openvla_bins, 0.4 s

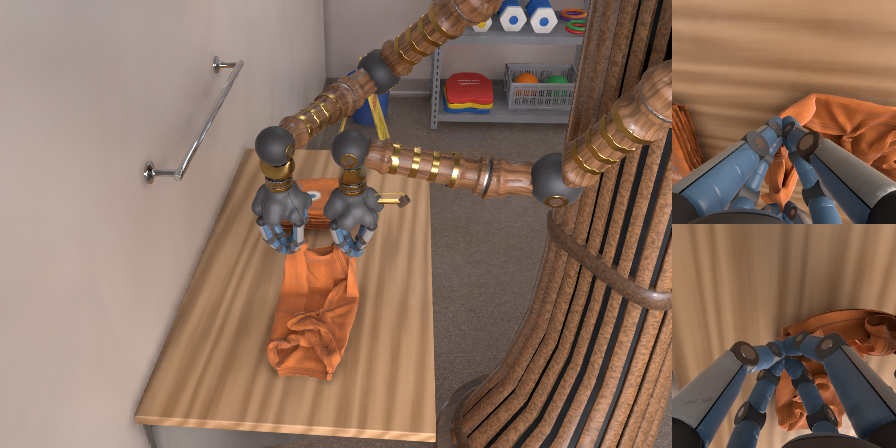R -115 48 1597, 4 74 67, 65 50 -58, 0, tips 0 -8 180, 13 -3 177, -1 12 178, -9 1 181. L 46 54 1582, 5 73 68, 65 49 -58, 1, tips 0 7 182, 8 -3 183, 1 -14 179, -10 -2 181. Base. Camera 1080, -3 -82 -57

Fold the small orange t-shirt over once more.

135 97 172 129 136 134 0 128 128 128 128 128 128 128 128 128 128 128 128 134 101 167 129 137 135 0 128 128 128 128 128 128 128 128 128 128 128 128 138 149 141
